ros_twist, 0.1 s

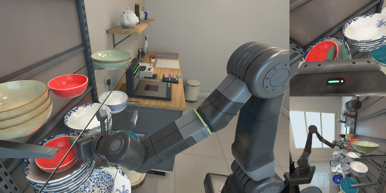R 683 57 124, 85 -38 -36, -49 -84 -26, 21. Camera 409 408 519, 12 -86 -50, -99 -15 2

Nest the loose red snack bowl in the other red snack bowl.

twist: {linear: {x: 0.000, y: 0.000, z: 0.000}, angular: {x: 0.00, y: 0.00, z: 0.00}}
gripper: {position: 0.000}
